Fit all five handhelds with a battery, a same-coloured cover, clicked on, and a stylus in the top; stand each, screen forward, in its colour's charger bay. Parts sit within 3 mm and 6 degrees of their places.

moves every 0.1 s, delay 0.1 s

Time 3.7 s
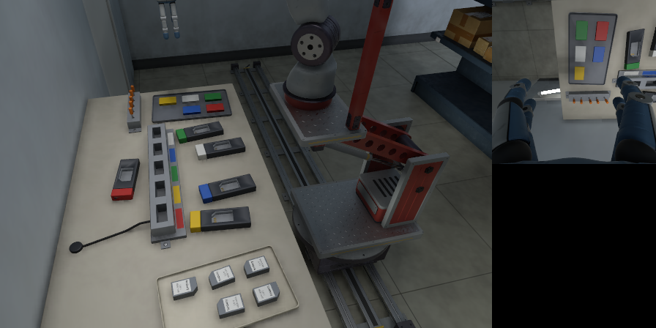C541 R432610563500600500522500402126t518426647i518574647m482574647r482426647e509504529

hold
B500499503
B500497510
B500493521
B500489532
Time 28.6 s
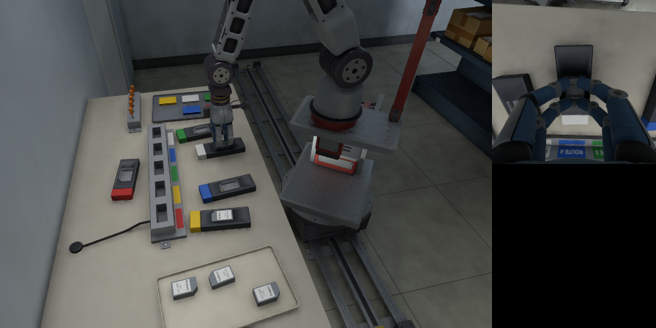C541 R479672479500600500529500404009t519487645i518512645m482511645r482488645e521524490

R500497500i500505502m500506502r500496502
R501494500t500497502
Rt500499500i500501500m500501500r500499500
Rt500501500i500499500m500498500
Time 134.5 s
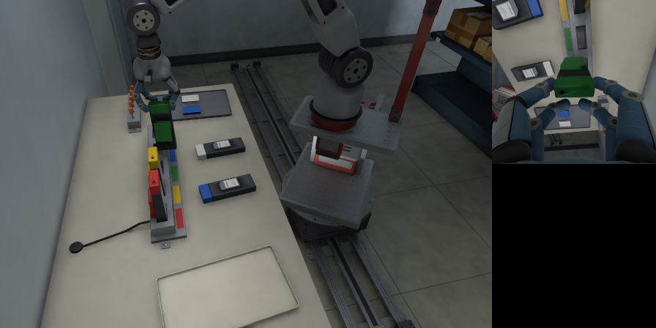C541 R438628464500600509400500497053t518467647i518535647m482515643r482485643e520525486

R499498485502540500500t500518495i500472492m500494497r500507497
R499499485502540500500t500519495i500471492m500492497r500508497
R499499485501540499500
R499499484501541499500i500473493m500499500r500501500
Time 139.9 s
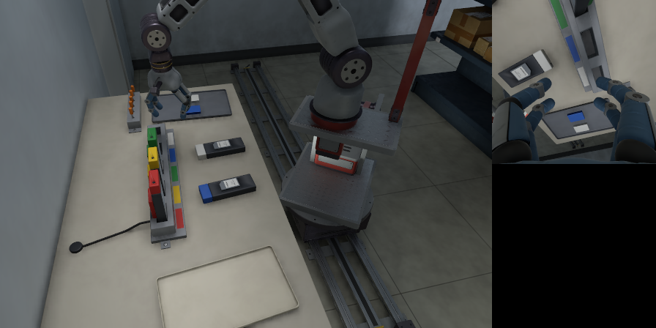C541 R441646484500600508400500505067t519458646i518542647m482541646r482459646e516527493

R505515540498454499500
R505515540498454498500
R505516541499454498500
R505516542499455499500
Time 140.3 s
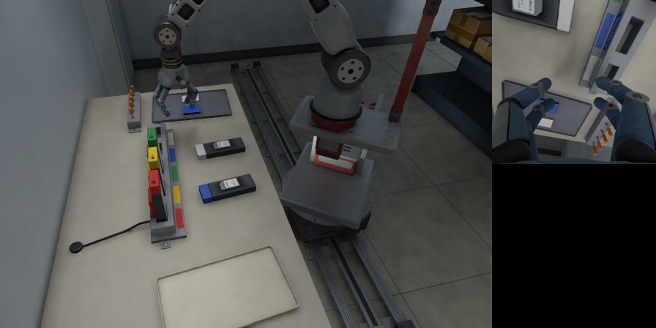C541 R443652501497600504418500442067t519458646i518542647m482541646r482459646e516526502

R505517544499455498500
R506519547499454498500
R505521547500456498500
R505521544500462498500
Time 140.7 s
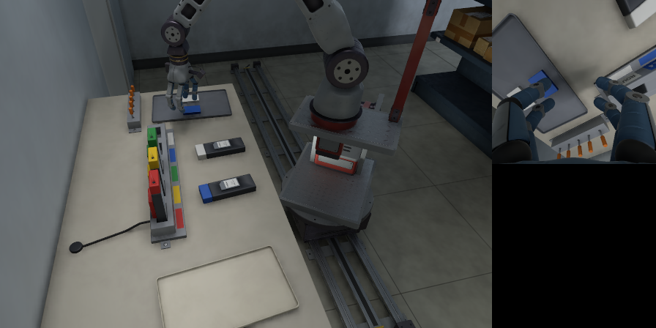C541 R445659519498600500471500404067t519458646i518542647m482541646r482459646e512529512

R504520536500470498500
R503518527500480499500
R502515517501489500500
R501511509
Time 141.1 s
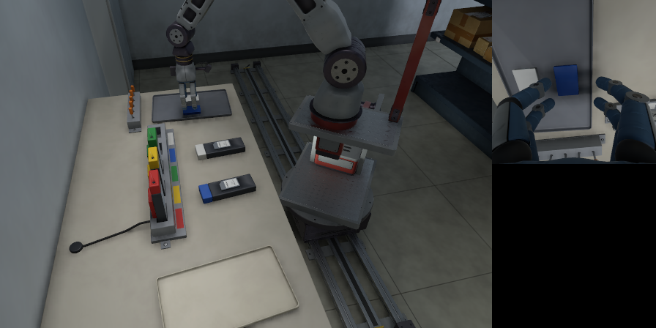C541 R447668535501600499515499401067t519458646i518542647m482541646r482459646e508534521

R500506503
hold
hold
Rt500501500i500499500m500499500r500501500
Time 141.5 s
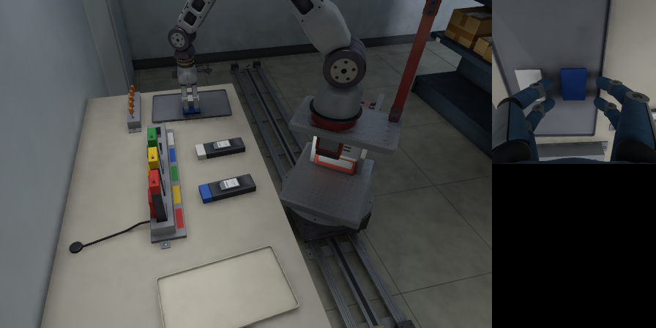C541 R447671537500600500518500402067t519458646i518541647m482541646r482459646e506536522

Rt500502500i500497500m500497500r500504500
Rt500510499i500486498m500486498r500514498
Rt500502500i500498500m500499500r500501500
hold
hold
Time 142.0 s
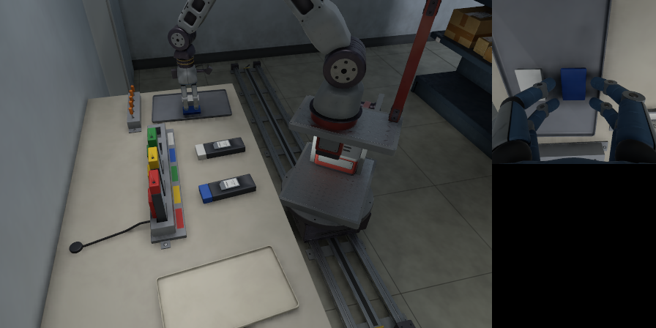C541 R447671537500600500518500402055t519464646i518535646m482534646r482466646e506536522

hold
hold
R500509500500501500500i500501500
R500518501500502500500
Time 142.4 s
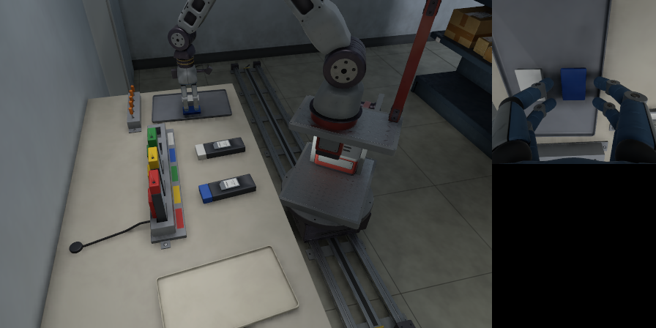C541 R447671537500600500518500402061t519461646i518538647m482539646r482462646e506536522

R500520500
R500514500
R500507500
R500502500
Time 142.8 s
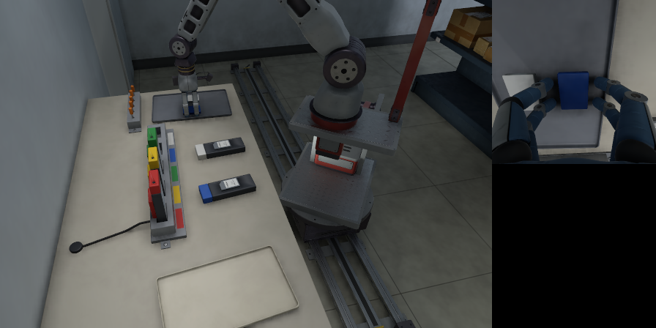C541 R447678537500600500516500401062t519461646i518539646m482539646r482462646e502539523

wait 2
Rt500503500i500497500m500497500r500503500
Rt500505500i500495500m500495500r500505500
hold
Rt500505500i500495500m500495500r500505500
Rt500505500i500495500m500495500r500505500
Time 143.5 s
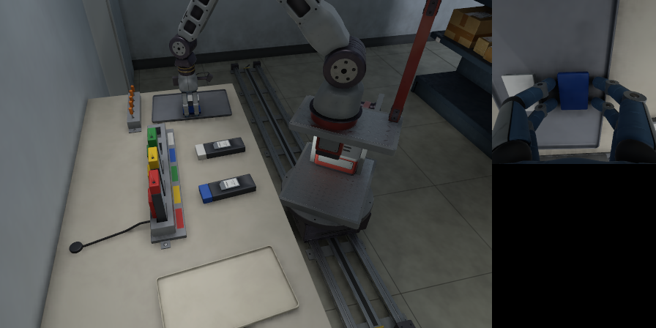C541 R447678537500600500516500401055t519465646i518536646m482536646r482464646e502539523

Rt500505500i500495500
Rt500505500i500495500m500496500r500504500
Rt500505500i500495500m500495500r500504500
Rt499500500i500500501r500504500
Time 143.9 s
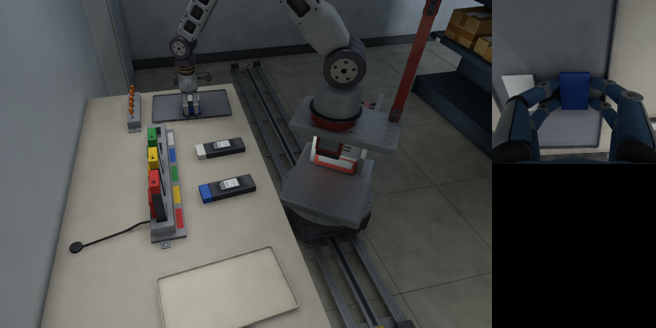C541 R447678537500600500516500401045t519471647i518532646m482532646r482469646e502539523

Rm500501500r500504500
Rt500507498i500490498m500491498r500508498
Rt500516496i500480495m500481495r500518495
Rt500521494i500471491m500471491r500526492
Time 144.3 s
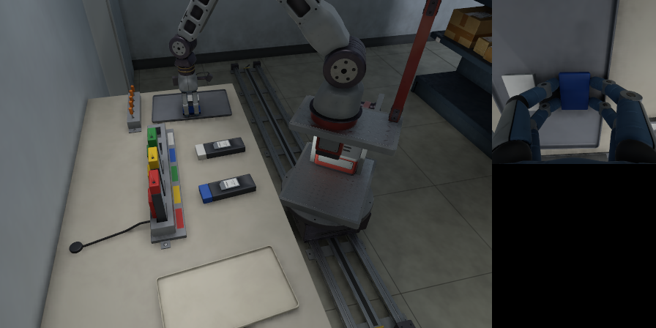C541 R447678537500600500516500401045t518471647i518532647m482531646r482471646e502539523

Ri500472491r500525492
R500496501m500473491
R500489501t500518494
R503481490
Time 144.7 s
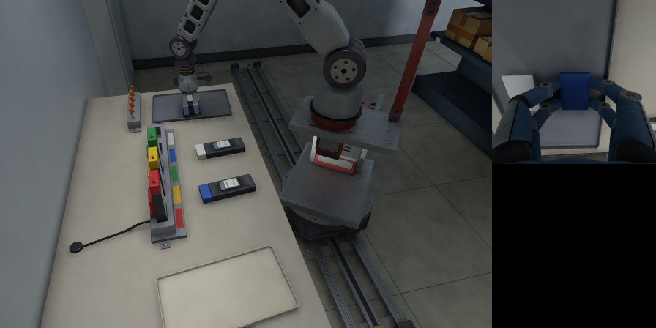C541 R447677537500600500516500401041t518473646i518530646m482530646r482472646e503538523

R510478472
R517480455500499500500
R521487445500498500500
R523494439500497500500
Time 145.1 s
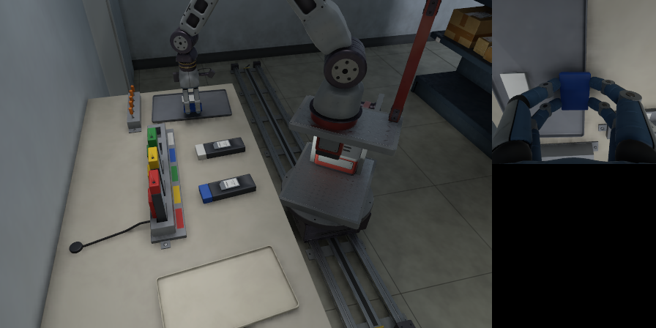C541 R451669527500600500517500401041t518473646i518530646m482530646r482472646e509532516

R524497437500497500500
R523498438499497500500
R523497438499497500500
R523497438499497500500
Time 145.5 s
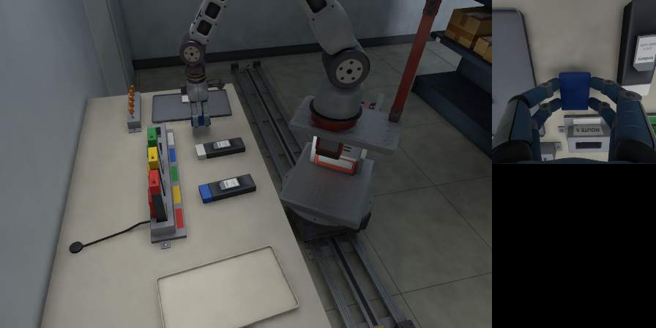C541 R460667501500600501521501402041t518473646i518530646m482530646r482472646e515527503

R524498437499497499500
R523498438499497499500
R523498437500497500500
R523498438500497500500
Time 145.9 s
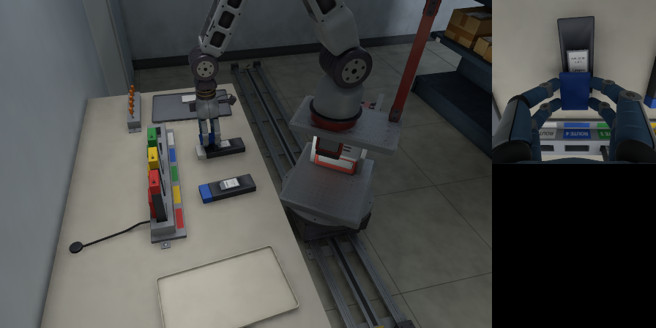C541 R471666475500600500525500403041t518473646i518530646m482530646r482472646e521524489

R523498438499497500500
R522499439499497499500
R522502441
R518505451499499500500
